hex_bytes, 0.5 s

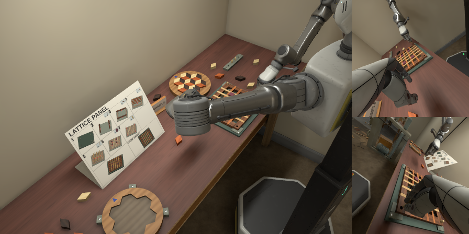R 444 1089 1240, -9 100 3, -80 -5 -60, 0, tips 17 42 134, 26 59 136, 7 56 135, -11 46 62. L 75 1034 948, 3 100 4, -63 5 -78, 21, tips 14 -25 134, 17 -77 136, 7 -47 80, -11 -43 71. Base. Camera 1966, -1 71 70, 100 2 0

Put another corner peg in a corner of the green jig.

8187FB852800800800FFF800800800800800800800800800800800800800800800800800800CCE800800800800800800800800800800800800800800800
